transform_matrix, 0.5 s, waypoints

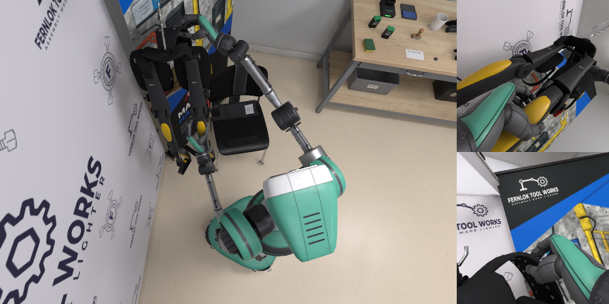R 703 31 1627, 49 83 -28, 79 -28 55, 7, tips 15 37 124, 20 59 124, 5 58 124, -12 53 120, -28 58 110. L 520 68 1259, 58 -74 33, -67 -67 -31, 47, tips 17 -17 124, 21 -80 125, 3 -77 126, -12 -72 121, -27 -74 109. Base. Camera 14 341 2409, 26 -25 -93, -54 -84 7
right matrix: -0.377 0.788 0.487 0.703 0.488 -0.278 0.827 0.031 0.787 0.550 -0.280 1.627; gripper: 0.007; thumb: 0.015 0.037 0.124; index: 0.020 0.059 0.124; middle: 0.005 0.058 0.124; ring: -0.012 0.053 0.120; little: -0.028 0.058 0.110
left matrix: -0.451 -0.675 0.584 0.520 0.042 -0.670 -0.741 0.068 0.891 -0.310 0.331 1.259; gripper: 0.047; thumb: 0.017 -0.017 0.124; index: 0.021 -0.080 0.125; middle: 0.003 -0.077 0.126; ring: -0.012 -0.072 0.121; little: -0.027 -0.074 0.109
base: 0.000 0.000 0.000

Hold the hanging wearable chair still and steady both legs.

right matrix: -0.382 0.782 0.492 0.702 0.485 -0.284 0.827 0.029 0.787 0.554 -0.271 1.632; gripper: 0.000; thumb: 0.021 0.074 0.105; index: 0.020 0.043 0.118; middle: 0.005 0.048 0.119; ring: -0.012 0.051 0.120
left matrix: -0.466 -0.675 0.573 0.515 0.036 -0.661 -0.750 0.068 0.884 -0.329 0.332 1.259; gripper: 0.031; thumb: 0.011 -0.050 0.114; index: 0.020 -0.054 0.119; middle: 0.004 -0.060 0.121; ring: -0.012 -0.068 0.120
